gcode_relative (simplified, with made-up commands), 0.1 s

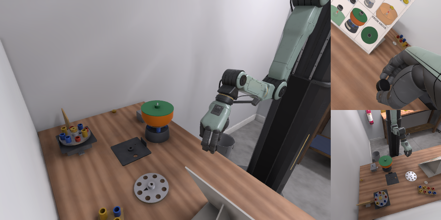R 556 169 964, 0 0 -100, 87 49 0, 26, tips 19 34 149, 31 80 150, 8 79 150, -13 50 69. Base. Camera 922 596 1401, -31 -82 -48, -94 34 3

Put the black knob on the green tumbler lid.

G91 G1 X9.7 Y-16.7 Z9.5 A-0.1 B0.1 C4.1 S11.6
M100 (ring) 0.0 0.9 -0.3
